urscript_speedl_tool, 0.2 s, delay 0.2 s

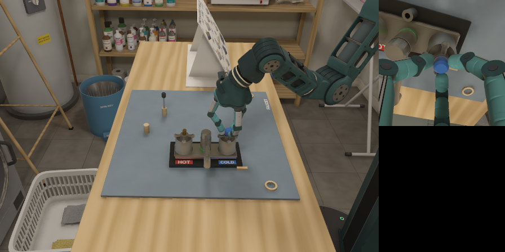R 116 570 752, -1 100 -1, 97 1 -26, 21, tips 0 -21 151, 16 9 151, -16 9 151. Base. Camera 680, 0 60 80, 100 -1 0

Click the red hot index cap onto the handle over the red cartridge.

speedl(in_tool([0.020, -0.002, -0.112, 0.00, 0.00, 0.04]), a=5)
rq_move(209)
set_thumb([0.000, -0.013, 0.005])
set_index([0.019, 0.013, 0.006])
set_middle([-0.019, 0.008, 0.004])
set_base([0.000, 0.000, 0.00])
